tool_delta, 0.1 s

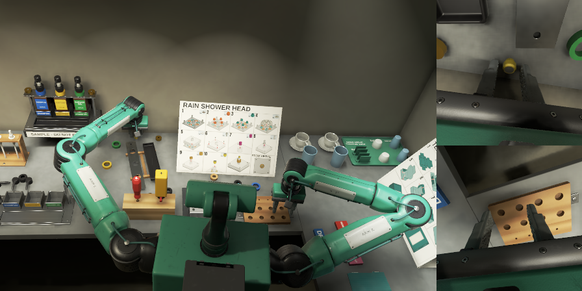R 349 1191 937, 0 100 1, -100 0 5, 50. L -249 1284 1387, -2 97 26, -100 0 -9, 32. Base. Camera 1306, 6 69 72, 100 -9 0

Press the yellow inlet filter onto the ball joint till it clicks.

R500500500 L500500500500500500468 B500500500
